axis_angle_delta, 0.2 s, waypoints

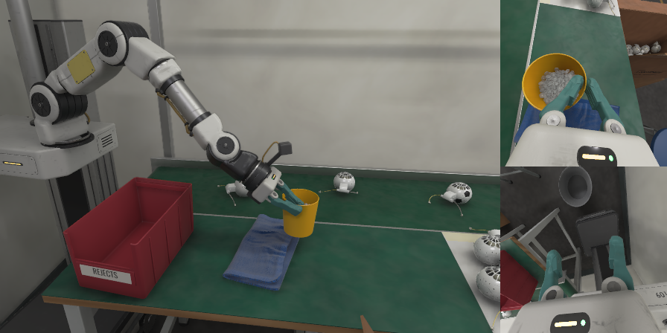R 397 67 181, 0 0 -100, 0 -100 0, 72. L 157 805 126, 1 81 -59, 99 -7 -9, 2. Camera 784 863 490, -89 -22 -40, -24 97 0

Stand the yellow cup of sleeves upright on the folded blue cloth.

right position: 0.0 0.0 0.0; rotation: 0.88 -0.48 -0.04 0.1
left position: 2.2 -3.3 -0.1; rotation: 0.08 0.00 1.00 5.5; gripper: 0.0
